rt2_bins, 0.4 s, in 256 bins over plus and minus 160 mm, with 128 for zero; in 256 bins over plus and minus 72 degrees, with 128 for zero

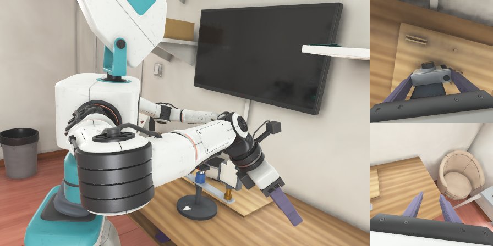R 507 -319 253, 67 0 -74, 0 -100 0, 54. L 529 309 52, 0 0 -100, 82 -58 0, 108. Base. Camera 150 -849 600, 16 95 -26, 99 -14 9

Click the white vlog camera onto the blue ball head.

0 128 128 128 128 128 128 147 127 127 144 128 128 127 60 128 128 128
